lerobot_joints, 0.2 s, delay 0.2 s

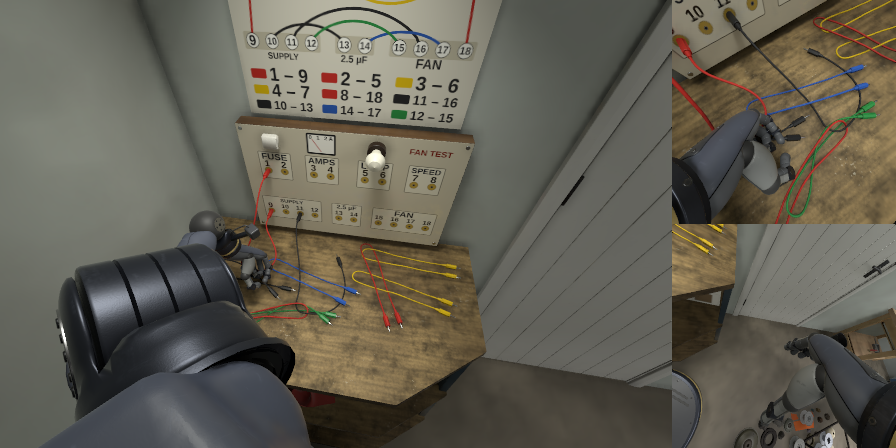R joints -9 4 -6 139 0 -100 1, 361 -193 160, -14 -6 -99, 98 10 -14, 96, tips 15 -12 123, 21 106 124, 4 106 125, -13 107 122, -28 104 102. L joints -23 24 50 94 53 -90 -3, 236 516 49, -21 -54 -81, -79 -39 47, 6, tips 17 -32 106, 18 -63 108, 6 -43 74, -10 -40 66, -21 -39 59. Torso joints 816. Base. Head 49 46. Camera 103 61 729, 46 53 -72, 76 -65 0
{"right_j1.pos": -9.4, "right_j2.pos": 3.8, "right_j3.pos": -6.1, "right_j4.pos": 139.0, "right_j5.pos": 0.1, "right_j6.pos": -100.4, "right_j7.pos": 0.6, "right_grip.pos": 100, "right_thumb_x.pos": 15.0, "right_thumb_y.pos": -12.1, "right_thumb_z.pos": 123.1, "right_index_x.pos": 21.1, "right_index_y.pos": 105.7, "right_index_z.pos": 124.2, "right_middle_x.pos": 4.0, "right_middle_y.pos": 106.3, "right_middle_z.pos": 125.3, "right_ring_x.pos": -12.5, "right_ring_y.pos": 106.7, "right_ring_z.pos": 121.6, "right_little_x.pos": -28.1, "right_little_y.pos": 104.4, "right_little_z.pos": 102.2, "left_j1.pos": -23.0, "left_j2.pos": 23.8, "left_j3.pos": 50.5, "left_j4.pos": 93.7, "left_j5.pos": 53.4, "left_j6.pos": -89.8, "left_j7.pos": -3.1, "left_grip.pos": 7, "left_thumb_x.pos": 17.2, "left_thumb_y.pos": -31.6, "left_thumb_z.pos": 106.1, "left_index_x.pos": 18.1, "left_index_y.pos": -62.6, "left_index_z.pos": 107.9, "left_middle_x.pos": 6.0, "left_middle_y.pos": -43.3, "left_middle_z.pos": 74.2, "left_ring_x.pos": -9.5, "left_ring_y.pos": -39.8, "left_ring_z.pos": 66.1, "left_little_x.pos": -21.2, "left_little_y.pos": -38.8, "left_little_z.pos": 59.4, "t1.pos": 816.0, "forward.pos": 0.0, "left.pos": 0.0, "turn_left.pos": 0.0, "pan.pos": 49.3, "tilt.pos": 45.8}

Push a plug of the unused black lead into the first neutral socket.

{"right_j1.pos": -9.4, "right_j2.pos": 3.8, "right_j3.pos": -6.1, "right_j4.pos": 138.9, "right_j5.pos": 0.0, "right_j6.pos": -100.3, "right_j7.pos": 0.6, "right_grip.pos": 100, "right_thumb_x.pos": 14.9, "right_thumb_y.pos": -12.0, "right_thumb_z.pos": 123.1, "right_index_x.pos": 21.1, "right_index_y.pos": 105.6, "right_index_z.pos": 124.3, "right_middle_x.pos": 3.9, "right_middle_y.pos": 106.3, "right_middle_z.pos": 125.3, "right_ring_x.pos": -12.6, "right_ring_y.pos": 106.7, "right_ring_z.pos": 121.6, "right_little_x.pos": -28.2, "right_little_y.pos": 104.3, "right_little_z.pos": 102.2, "left_j1.pos": -22.8, "left_j2.pos": 21.9, "left_j3.pos": 55.4, "left_j4.pos": 85.5, "left_j5.pos": 68.4, "left_j6.pos": -85.2, "left_j7.pos": -27.9, "left_grip.pos": 7, "left_thumb_x.pos": 17.3, "left_thumb_y.pos": -31.6, "left_thumb_z.pos": 106.1, "left_index_x.pos": 17.4, "left_index_y.pos": -61.8, "left_index_z.pos": 108.4, "left_middle_x.pos": 6.0, "left_middle_y.pos": -44.0, "left_middle_z.pos": 74.2, "left_ring_x.pos": -9.6, "left_ring_y.pos": -39.7, "left_ring_z.pos": 65.5, "left_little_x.pos": -20.6, "left_little_y.pos": -39.1, "left_little_z.pos": 58.7, "t1.pos": 816.1, "forward.pos": 0.2, "left.pos": 0.0, "turn_left.pos": 0.0, "pan.pos": 49.1, "tilt.pos": 45.7}
